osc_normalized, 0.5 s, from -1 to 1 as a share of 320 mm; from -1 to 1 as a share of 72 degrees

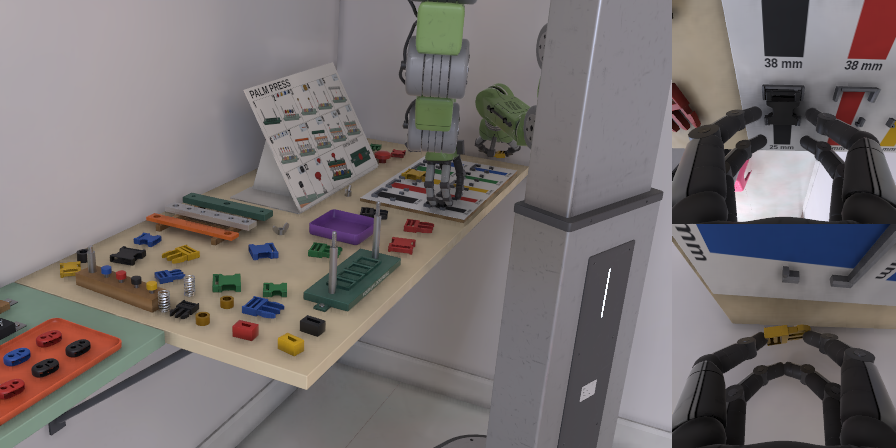R 511 -535 57, 40 -65 -64, 85 52 0, 38, tips 18 -25 145, 18 29 147, -18 5 139, -18 -6 139. L 347 -155 34, -14 -7 -99, 39 -92 0, 48, tips 18 31 146, 18 -33 146, -18 -28 146, -18 28 146. Base. Camera -837 1175 657, 71 -60 -37, -63 -77 4

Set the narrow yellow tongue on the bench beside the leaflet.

[0.072, 0.237, 0.021, -0.001, 0.001, 0.130, 0.61, 0.000, -0.054, 0.023, 0.000, 0.076, 0.036, 0.000, 0.070, 0.034, 0.000, -0.069, 0.033, 0.031, 0.053, 0.088, 0.012, -0.008, 0.285, 0.39, 0.000, -0.016, 0.001, 0.000, 0.017, 0.000, 0.000, 0.010, 0.003, 0.000, -0.009, 0.003, 0.000, 0.000, 0.000]
